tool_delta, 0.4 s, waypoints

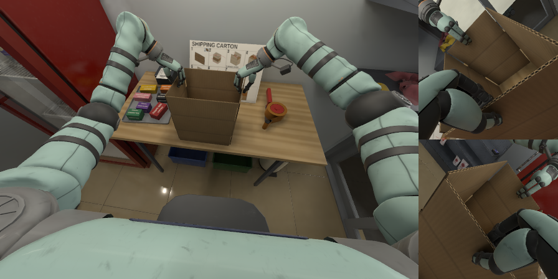R 128 358 455, 0 100 0, -100 0 4, 2, tips 15 31 104, 18 46 105, 5 44 105. L -133 357 492, 0 100 0, -100 0 4, 2, tips 12 -32 105, 18 -46 105, 5 -48 106. Base. Camera 617, 0 84 54, 100 0 0

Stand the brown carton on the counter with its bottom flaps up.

R501499499500500500527t499486500i500514500m499516500 L500499500500500500527t501515500i500485501m498487500 B500499500
